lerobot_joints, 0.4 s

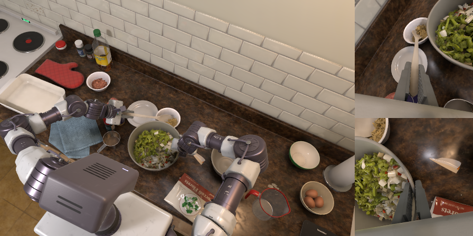R joints 87 11 -119 96 -48 -16 156, 505 5 91, 20 20 -96, 28 -95 -14, 10. L joints 23 62 -38 102 -36 -11 17, 548 290 128, 59 -44 -68, -81 -29 -51, 15. Torso joints 936. Camera 24 -150 1223, 48 19 -86, 46 -89 6
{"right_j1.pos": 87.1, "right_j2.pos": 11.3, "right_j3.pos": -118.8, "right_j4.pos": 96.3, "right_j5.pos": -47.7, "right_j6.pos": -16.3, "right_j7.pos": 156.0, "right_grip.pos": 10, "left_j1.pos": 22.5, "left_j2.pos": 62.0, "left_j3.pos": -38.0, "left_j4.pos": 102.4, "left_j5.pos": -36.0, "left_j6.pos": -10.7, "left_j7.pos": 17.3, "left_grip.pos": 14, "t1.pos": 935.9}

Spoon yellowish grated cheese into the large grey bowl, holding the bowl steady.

{"right_j1.pos": 87.2, "right_j2.pos": 10.7, "right_j3.pos": -118.9, "right_j4.pos": 96.2, "right_j5.pos": -48.7, "right_j6.pos": -16.7, "right_j7.pos": 157.1, "right_grip.pos": 0, "left_j1.pos": 26.4, "left_j2.pos": 60.1, "left_j3.pos": -35.9, "left_j4.pos": 99.5, "left_j5.pos": -48.4, "left_j6.pos": -7.3, "left_j7.pos": 42.6, "left_grip.pos": 0, "t1.pos": 936.0}
